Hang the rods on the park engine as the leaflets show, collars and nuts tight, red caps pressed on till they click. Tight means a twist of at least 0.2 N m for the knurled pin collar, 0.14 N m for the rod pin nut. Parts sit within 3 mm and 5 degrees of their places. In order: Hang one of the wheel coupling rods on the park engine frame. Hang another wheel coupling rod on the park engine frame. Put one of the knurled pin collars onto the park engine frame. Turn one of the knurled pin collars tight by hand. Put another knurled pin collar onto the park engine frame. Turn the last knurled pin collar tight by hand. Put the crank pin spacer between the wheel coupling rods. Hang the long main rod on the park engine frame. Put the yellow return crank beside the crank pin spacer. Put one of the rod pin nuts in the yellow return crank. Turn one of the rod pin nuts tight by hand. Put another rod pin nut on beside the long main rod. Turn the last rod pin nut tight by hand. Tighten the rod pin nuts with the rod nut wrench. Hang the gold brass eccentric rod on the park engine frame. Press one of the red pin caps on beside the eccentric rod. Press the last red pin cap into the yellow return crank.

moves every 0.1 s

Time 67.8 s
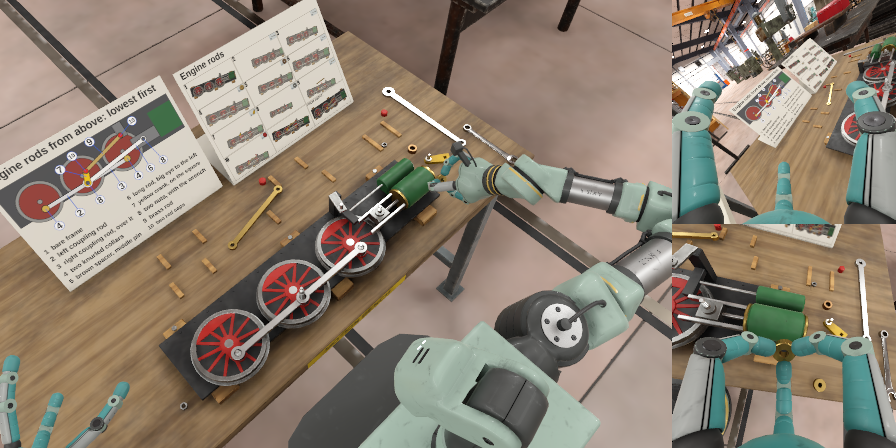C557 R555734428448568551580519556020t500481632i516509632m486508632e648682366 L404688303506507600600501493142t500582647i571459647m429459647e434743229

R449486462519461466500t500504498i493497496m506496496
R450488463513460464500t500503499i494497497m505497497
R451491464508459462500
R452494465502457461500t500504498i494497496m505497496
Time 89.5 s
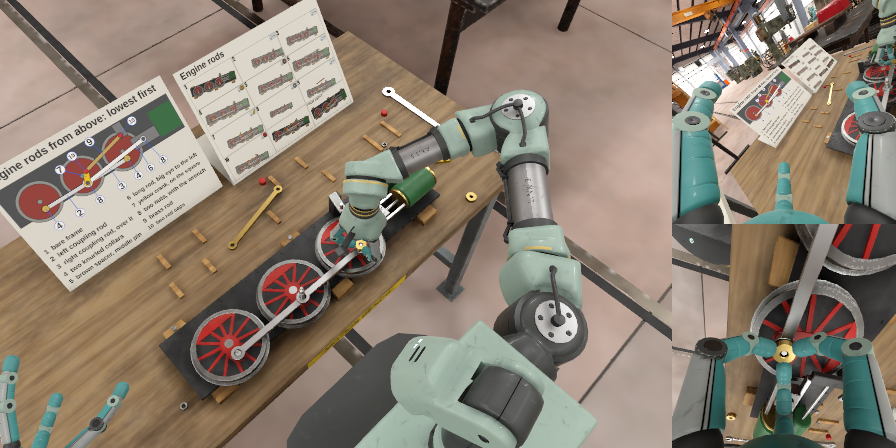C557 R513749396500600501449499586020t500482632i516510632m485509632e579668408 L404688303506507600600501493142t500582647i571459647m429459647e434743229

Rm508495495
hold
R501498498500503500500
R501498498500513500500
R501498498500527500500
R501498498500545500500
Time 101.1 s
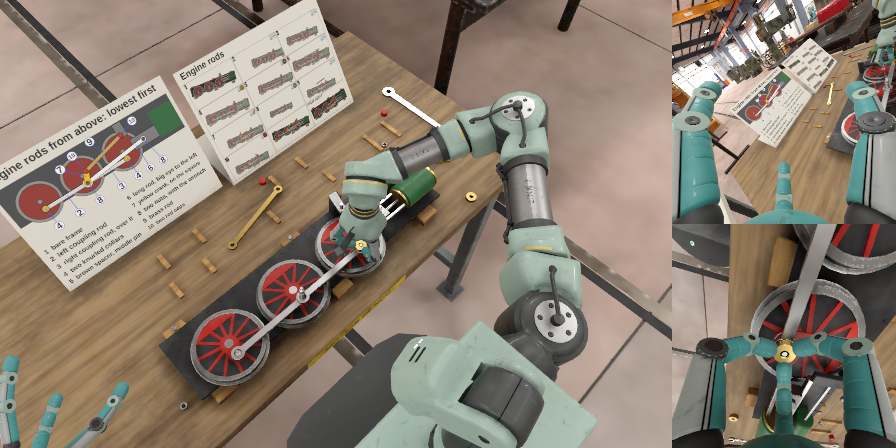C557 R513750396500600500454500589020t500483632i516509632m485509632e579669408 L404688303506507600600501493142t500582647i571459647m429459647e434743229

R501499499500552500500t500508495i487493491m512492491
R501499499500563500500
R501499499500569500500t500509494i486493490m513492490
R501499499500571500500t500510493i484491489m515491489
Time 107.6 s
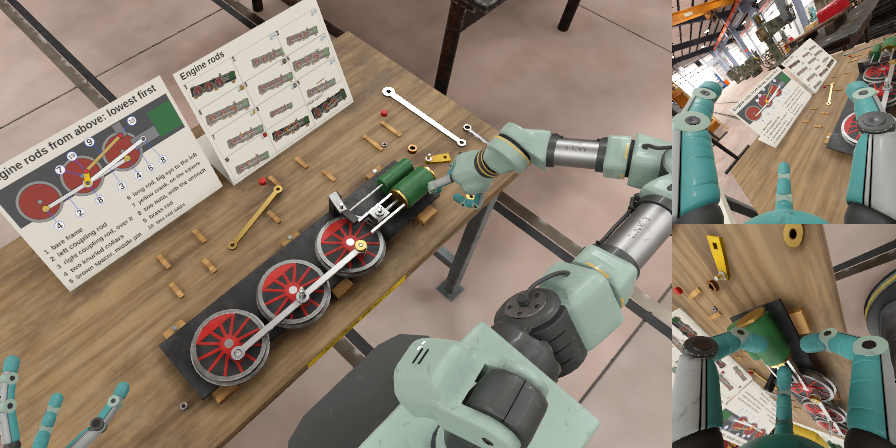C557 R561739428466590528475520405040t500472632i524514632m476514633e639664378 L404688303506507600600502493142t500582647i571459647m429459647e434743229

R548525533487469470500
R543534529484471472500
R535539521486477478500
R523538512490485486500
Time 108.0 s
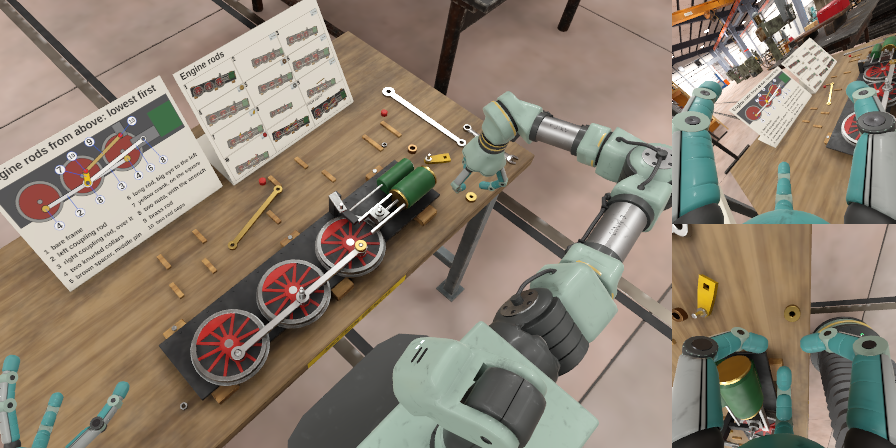C557 R579750439494600504517505402040t500472632i524514632m476514633e630678386 L404688303506507600600501493142t500582647i571459647m429459647e434743229

R513529505495492493500
R505517501
R502507499500498498500
hold
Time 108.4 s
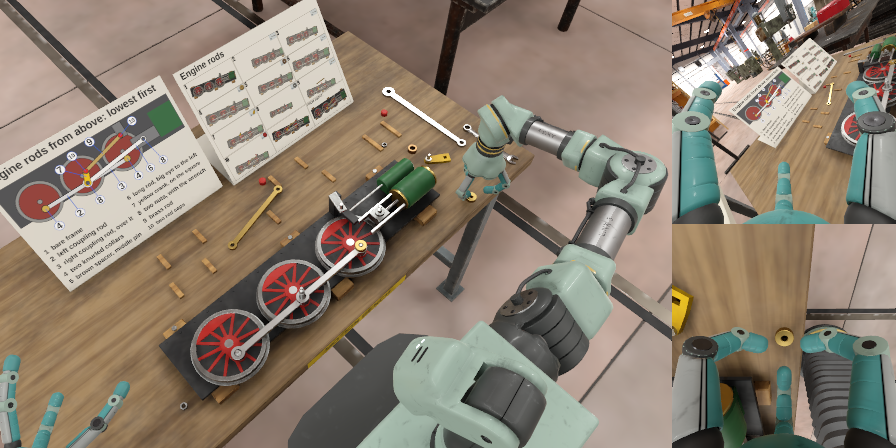C557 R582758441499600499524500403040t500472632i524514632m476514633e627684388 L404688303506507600600502493142t500582647i571459647m429459647e434743229

R500499499
hold
R500500499
R500507499
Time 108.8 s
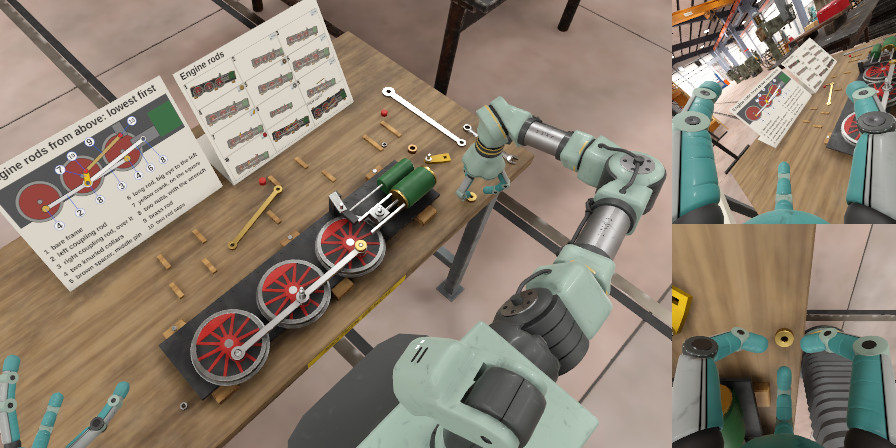C557 R582758441500600500524500403040t500472632i524514632m476514633e627684389 L404688303506507600600502493142t500582647i571459647m429459647e434743229

R500516498
R500522498
R500523498
R500516498
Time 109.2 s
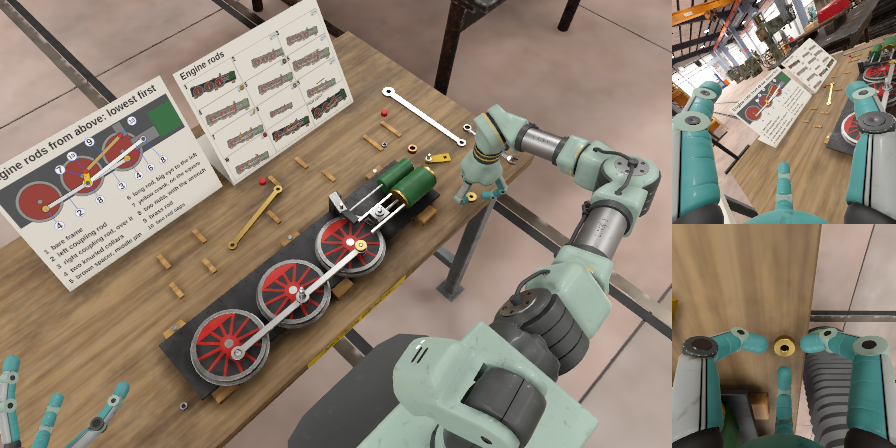C557 R582763441500600500524500403040t500472632i524514632m476514633e626687389 L404688303506507600600502493142t500582647i571459647m429459647e434743229

hold
hold
Rt500504500i496498500m504498500
Rt500505500m504497500
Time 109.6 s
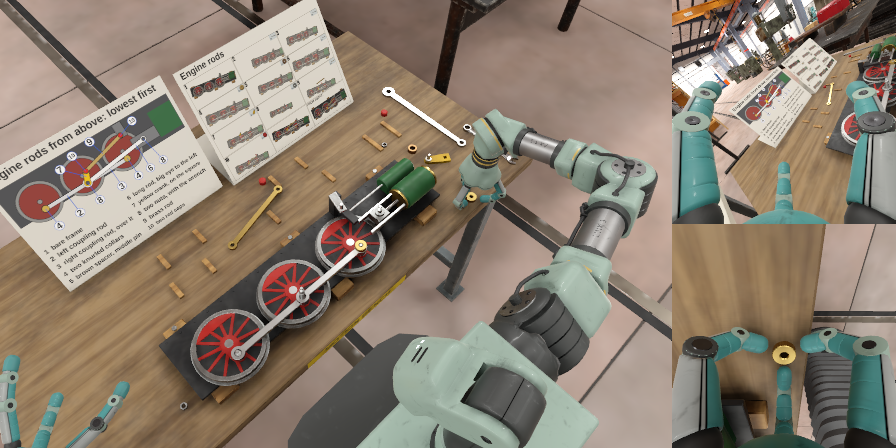C557 R582767441500600500524500403040t500472632i524514632m476514633e626688389 L404688303506507600600502493142t500582647i571459647m429459647e434743229

Ri496498500m504497500
Rt500503500i496497500m504497500
Rt500502500i496497500m504498500
Rt500502500i496497500m504498500
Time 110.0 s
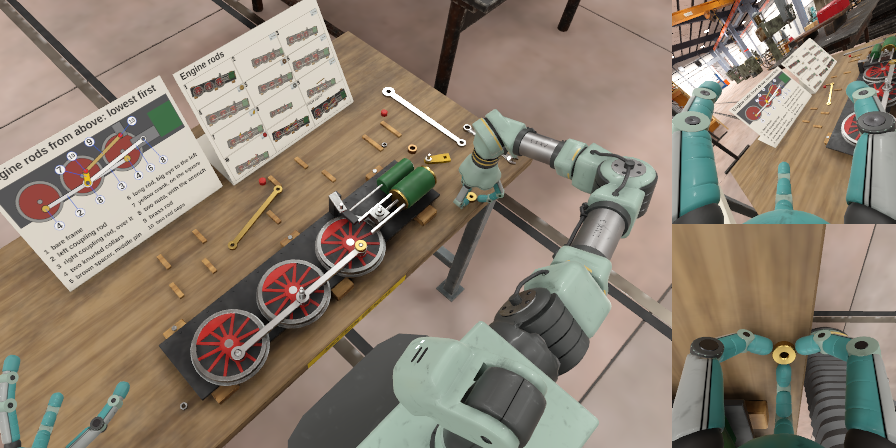C557 R582767441500600500524500403029t500477632i520511633m481511633e626688389 L404688303506507600600502493142t500582647i571459647m429459647e434743229

Rt500503500i496498500m505498500
Rt500503500i496498500m504498500
Rt500504500i500501500m500500499
Rt500499500i499500499m501499499
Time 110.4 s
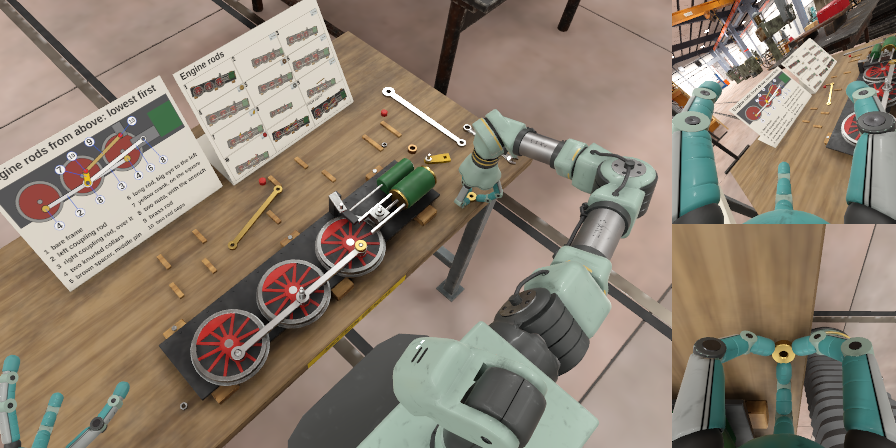C557 R582767441500600500524500403022t500480633i517509633m484509633e626688389 L404688303506507600600502493142t500582647i571459647m429459647e434743229

Rt500502499i495498497m505497497
Rt500504497i491495495m509495495
Rt500506496i490494494m510495494
hold
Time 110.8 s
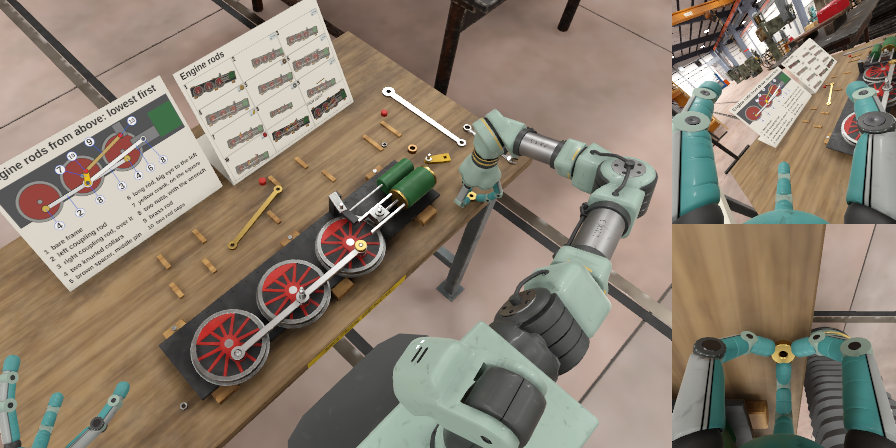C557 R582767441500600500524500403020t500481632i515509632m485508632e626688389 L404688303506507600600502493142t500582647i571459647m429459647e434743229

hold
hold
hold
R500498498
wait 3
R500495499
R500491499
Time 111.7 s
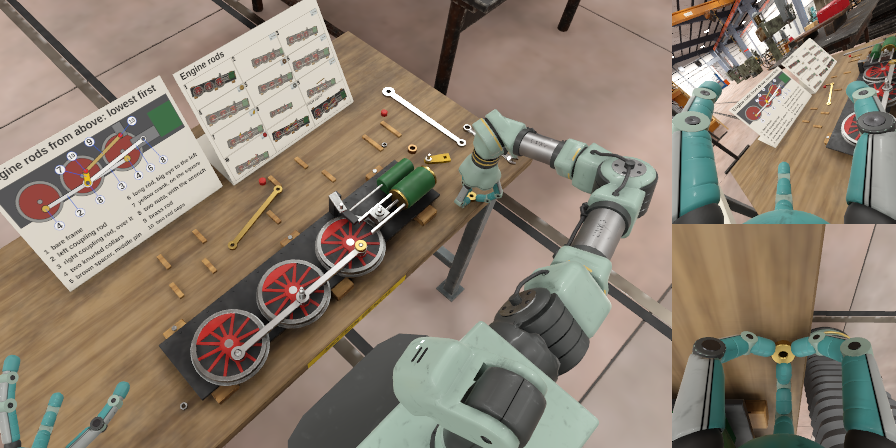C557 R582767440500600500524500403020t500481632i515509632m485508632e626687389 L404688303506507600600502493142t500582647i571459647m429459647e434743229

R500485499
R500478499
R498467497501499501500
R494455495501496501500
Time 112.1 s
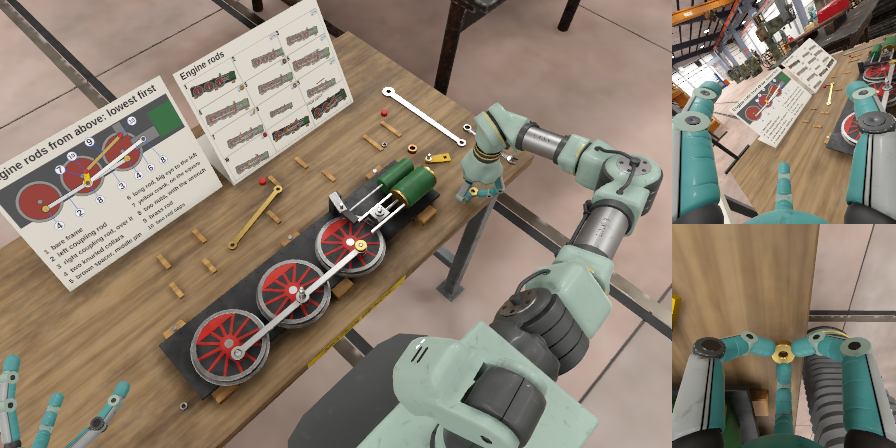C557 R582761440500600500524500403020t500481632i515509632m485508632e627685389 L404688303506507600600502493142t500582647i571459647m429459647e434743229

R485445490501488504500
R475439485502480507500
R464442478505471510500
R456449473507464513500
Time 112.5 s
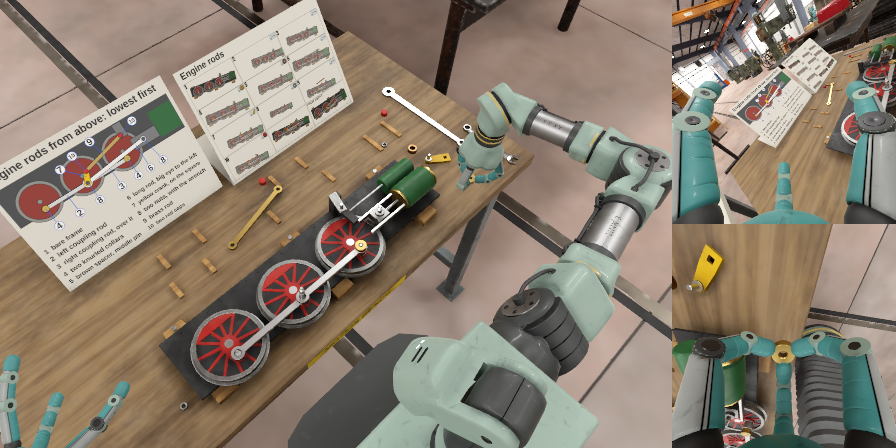C557 R575743437493600502542505409020t500481632i515509632m485508632e630678387 L404688303506507600600502493142t500582647i571459647m429459647e434743229

R451459468510459515500
R448467466512457516500
R447475464515456516500
R445480463517456515500
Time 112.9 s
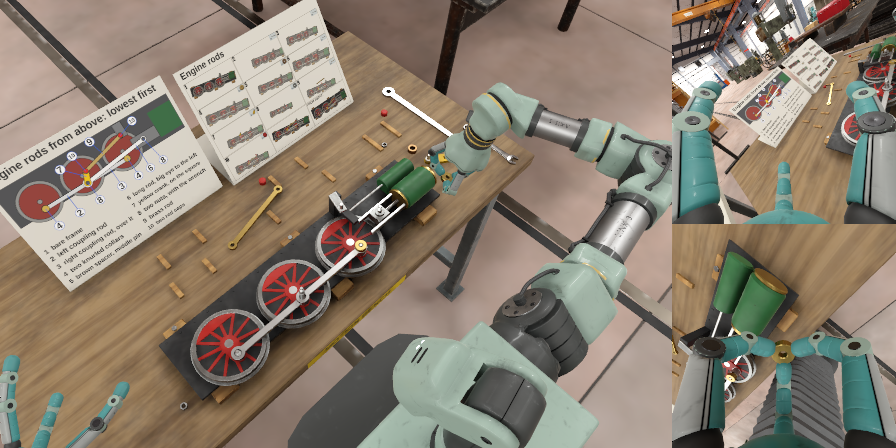C557 R558731427475597507576524440020t500481632i515509632m485508632e632673385 L404688303506507600600502493142t500582647i571459647m429459647e434743229

R444485462519456513500
R443488461521456512500
R443492460522456509500
R444494459524457507500e480524516
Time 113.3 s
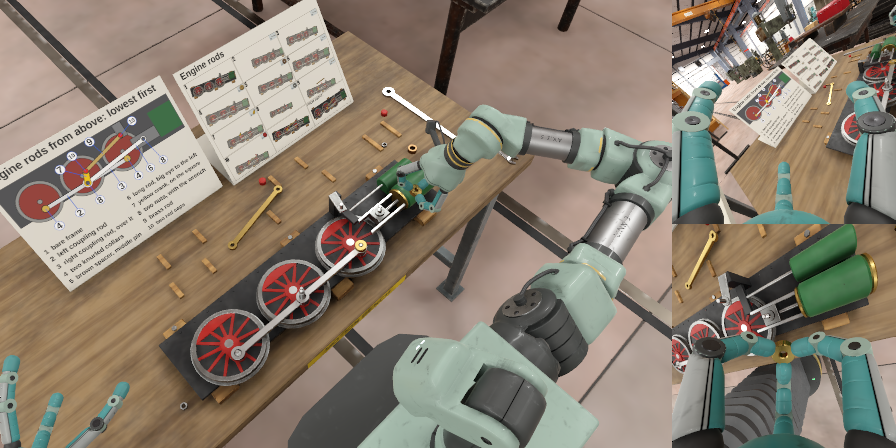C557 R539727415458590512590543491020t500481632i515509632m485508632e631675386 L404688303506507600600501493142t500582647i571459647m429459647e434743229

R444496458525457505500
R444498457525458502500
R444500456525458499500
R444501456525458497500
